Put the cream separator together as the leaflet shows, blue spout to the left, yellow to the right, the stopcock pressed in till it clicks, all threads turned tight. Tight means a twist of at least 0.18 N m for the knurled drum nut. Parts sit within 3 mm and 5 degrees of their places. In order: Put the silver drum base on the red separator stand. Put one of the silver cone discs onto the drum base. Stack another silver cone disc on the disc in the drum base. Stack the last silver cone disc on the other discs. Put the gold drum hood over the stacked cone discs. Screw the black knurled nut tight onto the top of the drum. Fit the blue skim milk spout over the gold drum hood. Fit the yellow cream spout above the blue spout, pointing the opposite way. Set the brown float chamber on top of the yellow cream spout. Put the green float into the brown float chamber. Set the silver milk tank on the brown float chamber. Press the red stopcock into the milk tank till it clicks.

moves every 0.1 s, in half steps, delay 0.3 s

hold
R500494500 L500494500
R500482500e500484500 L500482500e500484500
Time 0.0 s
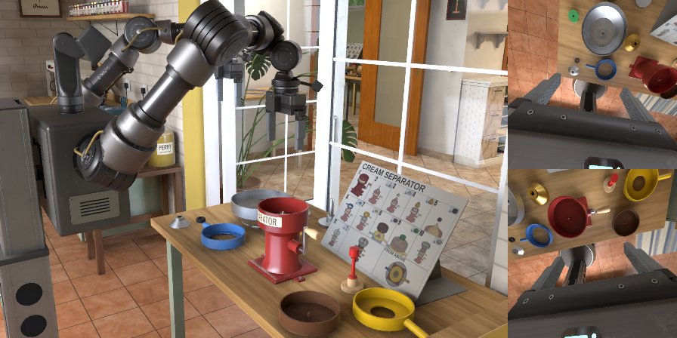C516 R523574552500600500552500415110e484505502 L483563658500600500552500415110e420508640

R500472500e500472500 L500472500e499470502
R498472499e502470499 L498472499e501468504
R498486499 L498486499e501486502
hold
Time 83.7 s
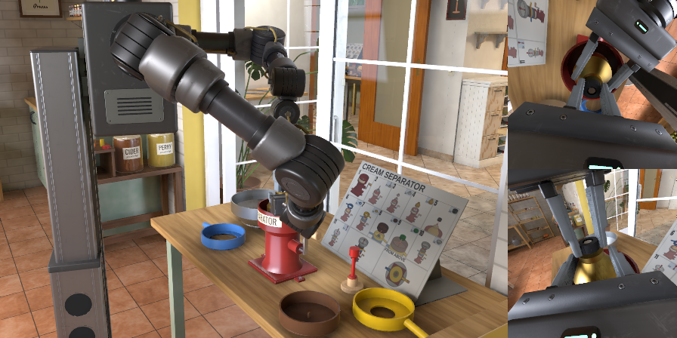C516 R523616580482510598598500518059e528565465 L524612576500600500407500463028e514515629

L502500500500616504500e502474486
R500524494 L502500500500616504500
L502500500500614502500
R498524494492500498507 L502500500500614502500e501470482
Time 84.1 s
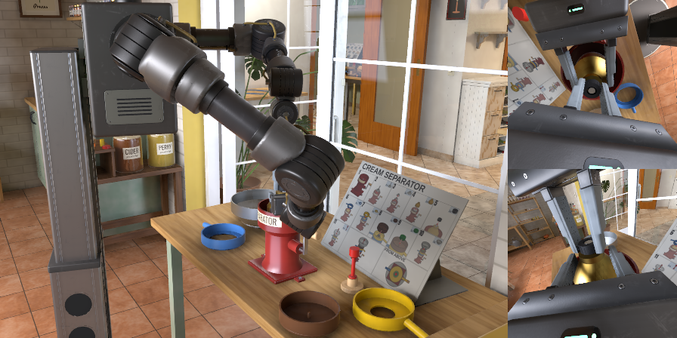C516 R524616580482510598598500518058e528565465 L524612576501600500405501530028e515511627

L502500500500614502500
L504500500500616502500
L504500500500616502500
R498526496492500498500 L504500498502614502500
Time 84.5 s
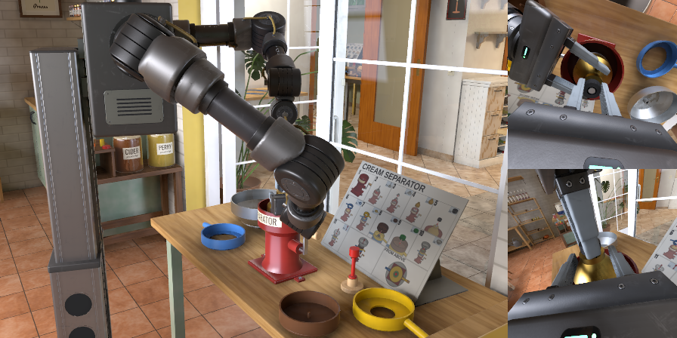C516 R524616579482510598598500518058e528565464 L524612576501600500455500589028e515506625

L504500498502614502500e500490488
R498526498 L504500498500614502500
L504500498500616502500e500502500
L502500498500616502500
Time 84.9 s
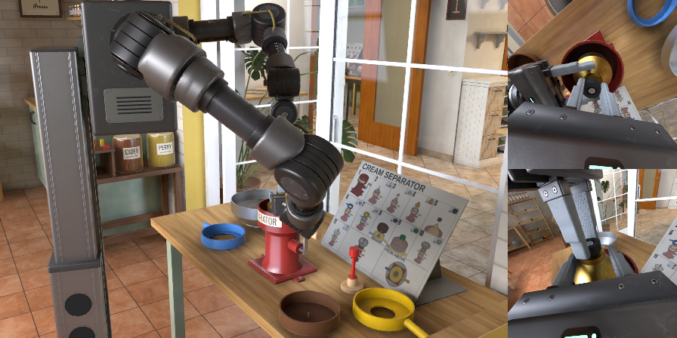C516 R524616579482510598598500518058e528565464 L524612576501600500541500591028e515501621

L502500498500614500500e500498500
L502498498500614500500e500498498
L502498498500616500500e500504500
L500498498500616500500e500500498
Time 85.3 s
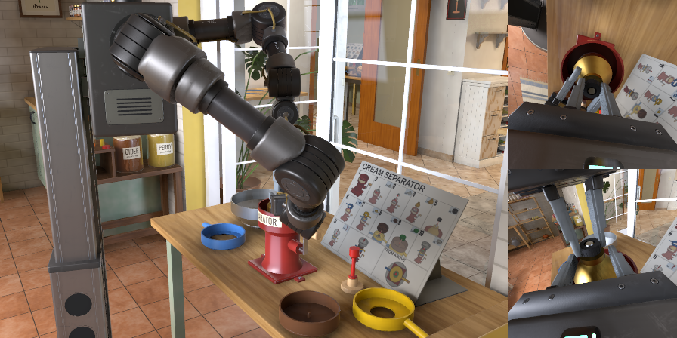C516 R524616579482510598598499518058e528565464 L524612576500600500590500544028e515500621

L500498498500616500500
L500498498500614500500e500498498
L500498496500610500500
L498498498500586500500
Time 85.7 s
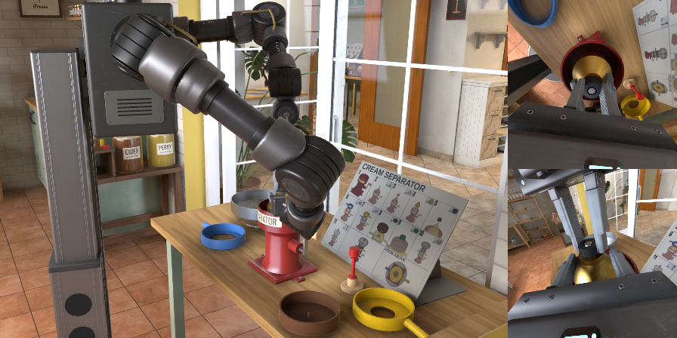C516 R523616579482509598598498518059e528565464 L524612577500600500594500466028e515501621

L498498498500558500500
L498498498500528500500
hold
L498498498500502500500
